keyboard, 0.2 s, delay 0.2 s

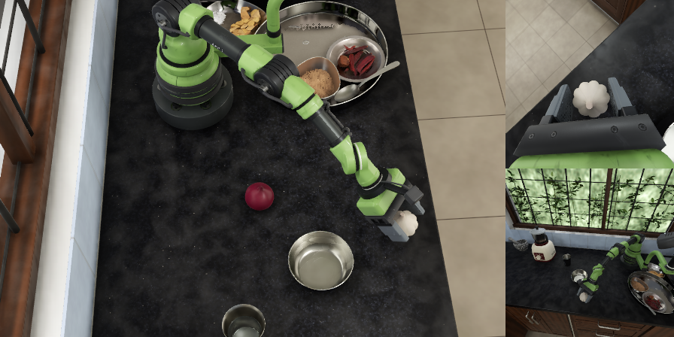R 223 1313 704, 57 73 -37, -54 0 -84, 57. Camera 1373, -5 84 54, 100 5 0

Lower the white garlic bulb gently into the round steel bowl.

> a40 r6 s18 e1 x2
